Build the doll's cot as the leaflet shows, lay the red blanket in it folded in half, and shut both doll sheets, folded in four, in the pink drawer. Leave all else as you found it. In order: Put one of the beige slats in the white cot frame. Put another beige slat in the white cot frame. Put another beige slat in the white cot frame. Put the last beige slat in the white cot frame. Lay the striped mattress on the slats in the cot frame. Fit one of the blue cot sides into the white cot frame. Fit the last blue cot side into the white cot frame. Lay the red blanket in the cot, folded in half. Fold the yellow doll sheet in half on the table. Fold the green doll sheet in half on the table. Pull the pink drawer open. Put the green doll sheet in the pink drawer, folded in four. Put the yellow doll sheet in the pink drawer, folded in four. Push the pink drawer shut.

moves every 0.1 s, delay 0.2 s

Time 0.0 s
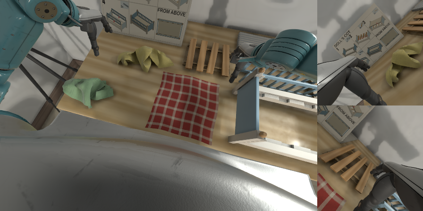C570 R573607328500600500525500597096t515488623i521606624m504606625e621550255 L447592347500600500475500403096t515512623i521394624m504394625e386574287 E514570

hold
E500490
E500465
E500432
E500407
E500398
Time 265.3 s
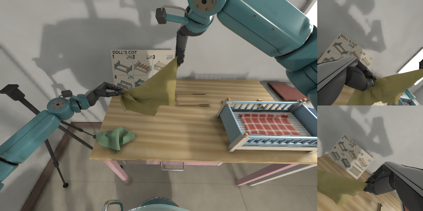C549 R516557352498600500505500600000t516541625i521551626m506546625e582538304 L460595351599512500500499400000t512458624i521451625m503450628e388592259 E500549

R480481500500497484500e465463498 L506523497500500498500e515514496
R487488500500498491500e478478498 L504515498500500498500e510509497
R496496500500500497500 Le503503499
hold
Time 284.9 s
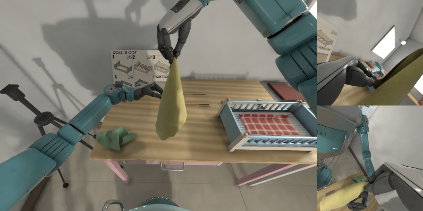C549 R509549337500600500406500466000t516542625i521551626m506547625e574535305 L506596345584508447447499415000t515456625i523450626m503453625e421594285 E500549

hold
hold
hold
hold
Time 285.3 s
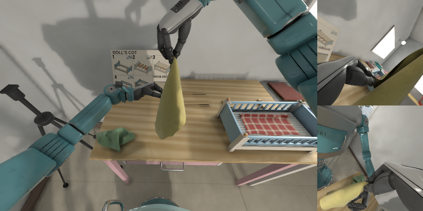C549 R509549337500600500406500466000t516542625i521551626m506547625e574535305 L506596345584508447447499415000t515455625i522449626m504453625e421594285 E500549

hold
hold
hold
hold
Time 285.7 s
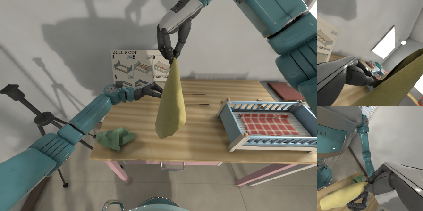C549 R509549337500600500406500466000t516542625i521551626m506547625e574535305 L506596345584508447447499415000t515455625i522449626m505453626e421594285 E500549

hold
hold
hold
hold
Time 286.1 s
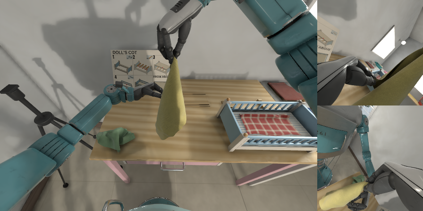C549 R509549337500600500406500466000t516542625i521551626m506547625e574535305 L507596345584508447447499415000t515455625i522449626m505453626e421594285 E500549

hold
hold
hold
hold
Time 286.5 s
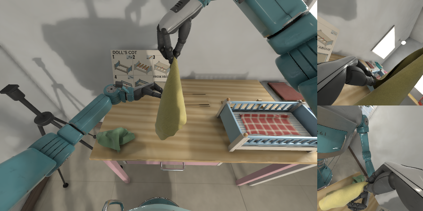C549 R509549337500600500406500466000t516542625i521551626m506547625e574535305 L506596345584508447447499415000t515455625i522449626m505453626e421594285 E500549

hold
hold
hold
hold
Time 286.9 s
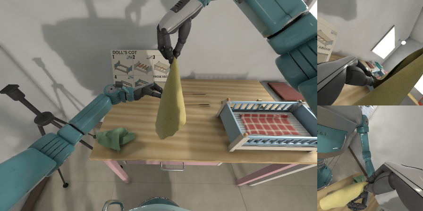C549 R509549337500600500406500466000t516542625i521551626m506547625e574535305 L506596345584508447447499415000t515455625i522449626m505453626e421594285 E500549

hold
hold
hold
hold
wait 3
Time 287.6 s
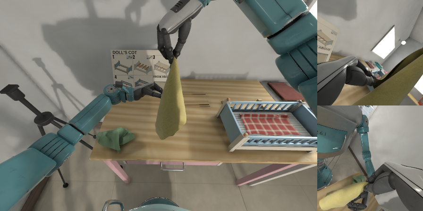C549 R509549337500600500406500466000t516542625i521551626m506547625e574535305 L506596345584508447447499415000t515455625i522449626m505453626e421594285 E500549

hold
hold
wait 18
R500500494500496500500 L500494503504504504500
R499500489500492500500 L500487506509508508500
